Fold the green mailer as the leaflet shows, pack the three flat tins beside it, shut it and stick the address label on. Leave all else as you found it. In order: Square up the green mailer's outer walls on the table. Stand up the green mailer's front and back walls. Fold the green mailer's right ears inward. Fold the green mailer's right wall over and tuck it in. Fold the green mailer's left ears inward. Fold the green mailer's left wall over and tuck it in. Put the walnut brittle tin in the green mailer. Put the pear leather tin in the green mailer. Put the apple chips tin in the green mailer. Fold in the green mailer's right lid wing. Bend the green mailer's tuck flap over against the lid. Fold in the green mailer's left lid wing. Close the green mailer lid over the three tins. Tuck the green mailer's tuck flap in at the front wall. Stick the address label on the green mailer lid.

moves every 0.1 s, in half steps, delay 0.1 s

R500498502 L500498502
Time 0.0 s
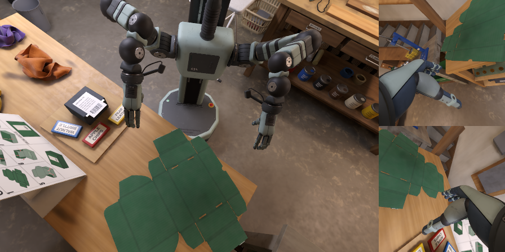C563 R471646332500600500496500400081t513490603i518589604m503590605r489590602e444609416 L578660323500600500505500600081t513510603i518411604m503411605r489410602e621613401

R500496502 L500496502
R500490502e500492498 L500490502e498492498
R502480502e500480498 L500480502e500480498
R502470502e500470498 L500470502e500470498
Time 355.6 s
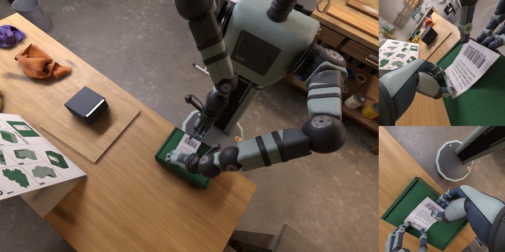C563 R521670329450566445545575549021t513523605i518555605m503557605r489556602e507564367 L508680303501600507590502457034t513483605i517436605m503435605r489436602e588595297

R477468557500536500500 Lt498502500
R465468554500536500500 Lt498502500
R451464556502536500500 Lt498503500
R441462555502534500500 Lm501498501
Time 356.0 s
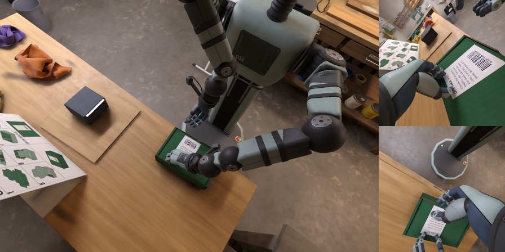C563 R515664339438566458555575537021t513523605i518555605m503556605r489556602e504560372 L508680303501600507590502457034t513483605i517436605m503436605r489436602e588595297

R443466549500530500500
R452472542500526500500 Lt498503500
R473482527500516500500
Lt497503500
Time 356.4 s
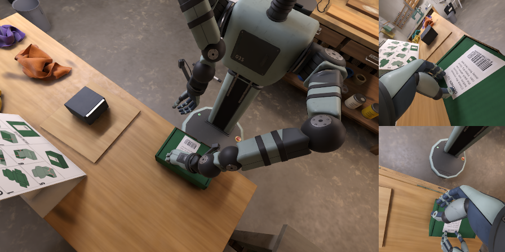C563 R504658349431567471561575525021t513523605i518555605m503556605r489556602e496554384 L507680303501600507590502457035t513484604i517436605m503437605r489436602e588595297

Lm500498502
R500500498
hold
L508510502
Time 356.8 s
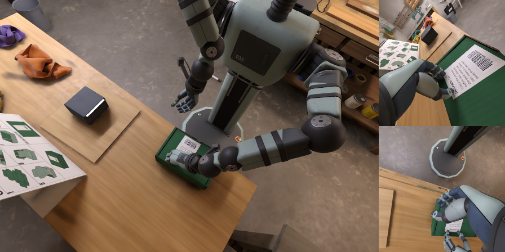C563 R503657350431566472562575525021t513523605i518555605m503556605r489556602e495553385 L507680303501600507590502457037t511486604i517436605m504437606r489436602e588595297

L513498515
L522484531t500500501m500498501
L531482556500498498500t502499500
L538486574t502498500m500501499
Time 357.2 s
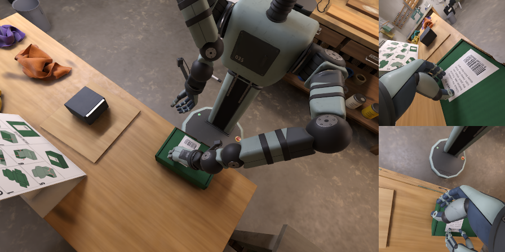C563 R503658350431567472562575525021t513523605i518555605m503556605r489556602e495553385 L510678307501600507590502457039t511487605i517436605m503435607r489436602e590593297

L542494580500498500500m500502499
L540498578500498500500e518492495
Re492508496 L529508560m500501499e510504495
L518516537
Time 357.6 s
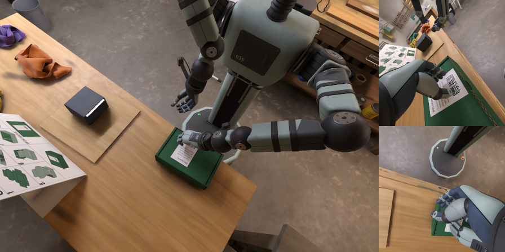C563 R503657350431566472561575525021t513523605i518555605m503556605r489556602e495554385 L519677324501600506591501459036t512485605i517436605m503437606r489436602e596588295

L507522514
L500520500
L495512488
L491508478
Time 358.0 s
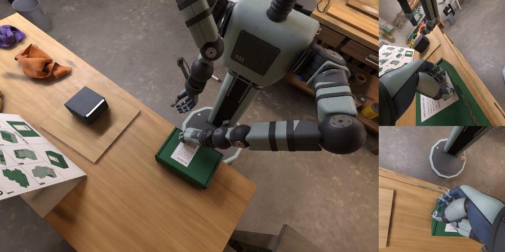C563 R503657350431566472562575525021t513523605i518555605m503556605r489556602e494554385 L519680325501600507591502458036t514485605i517436605m504438605r489436602e595590295

L485508471
L484508469
L484508467t497499500m499498501
L486508469t495499500
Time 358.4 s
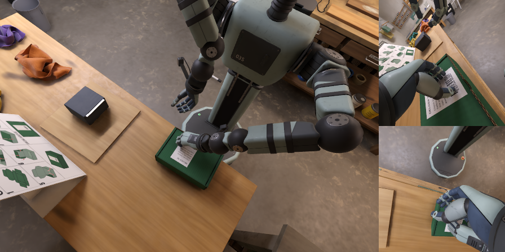C563 R503657350431566472562575525021t513523605i518555605m503556605r489556602e494554385 L516680320501600507591502458035t516485605i517436605m504438604r489436602e594591296

L488508469m499498502
L488508469t495500500m500497502
L488508469
L488510469
